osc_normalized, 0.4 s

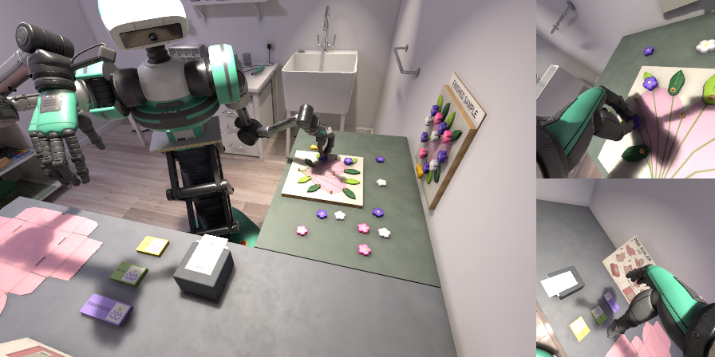R 487 -97 390, 0 0 -100, 100 0 0, 96, tips 15 -12 123, 21 106 124, 4 106 125, -13 107 122, -28 104 102. L 162 549 62, 0 -1 -100, 43 -90 1, 7, tips 15 -36 124, 24 -56 125, 6 -59 125, -10 -40 66, -21 -39 59. Base. Camera 961 198 667, -75 10 -65, 19 98 -7

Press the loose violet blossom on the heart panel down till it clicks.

[0.000, 0.000, 0.000, 0.000, 0.000, 0.000, -1.00, 0.000, 0.000, 0.000, 0.000, 0.000, 0.000, 0.000, 0.000, 0.000, 0.000, 0.000, 0.000, 0.000, 0.000, 0.000, 0.000, -0.002, -0.033, 0.000, 0.000, 0.000, 0.90, 0.000, 0.011, 0.003, 0.003, -0.010, 0.001, 0.000, 0.010, -0.002, 0.001, 0.002, 0.004, -0.001, 0.000, 0.007, 0.000, 0.000, 0.000]
